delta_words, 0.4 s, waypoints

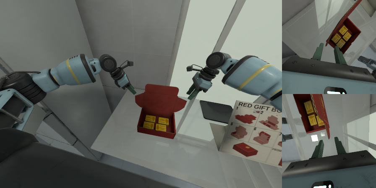R 282 357 410, -26 96 2, 22 4 98, 36. L -48 349 446, 50 86 12, 31 -5 -95, 36. Base. Head 14 40. Camera 595, 0 65 76, 100 0 0

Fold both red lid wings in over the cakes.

R near 1 tipaway 0 L right 2 down 6 away 11 tipaway 2 cw 4 tipright 1 B500500500 E500500
